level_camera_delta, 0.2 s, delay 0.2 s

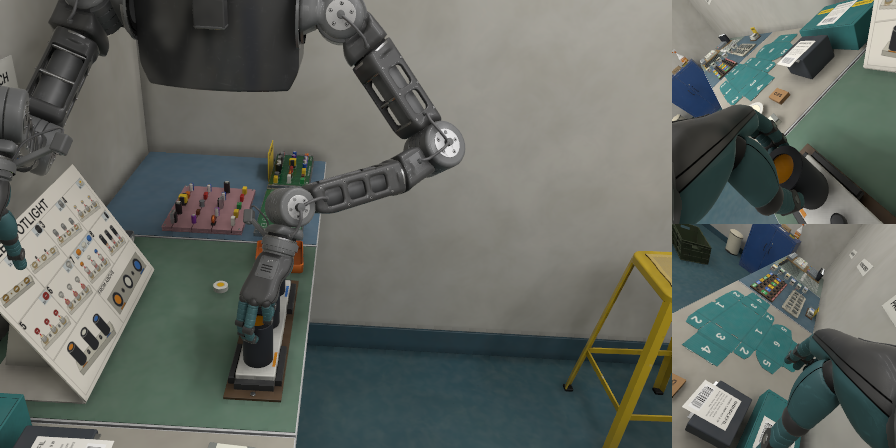R -409 463 634, 0 100 0, -3 0 -100, 96, tips 15 -12 123, 21 106 124, 4 106 125, -13 107 122. L -108 697 869, -1 100 1, 33 -1 94, 48, tips 15 -14 124, 24 -77 125, 6 -77 125, -10 -43 56. Base. Camera 1626, 2 48 87, 100 -5 0

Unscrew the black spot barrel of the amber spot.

R500500500 L502499499500395499485t502467492i498516496m499517495r500500500 B500500500
